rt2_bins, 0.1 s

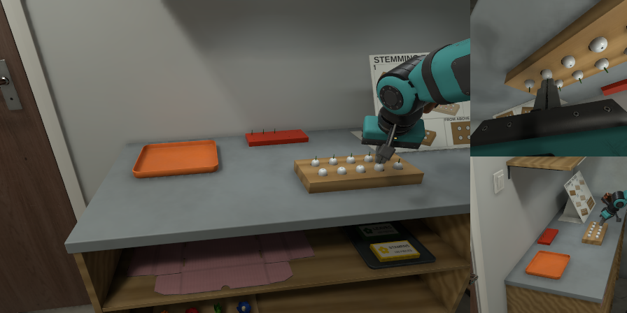R 513 -155 851, 36 -35 -86, 69 72 0, 1. Camera 107 411 1155, 82 -37 -43, -42 -91 -3

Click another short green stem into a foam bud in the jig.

0 128 128 128 128 128 128 254
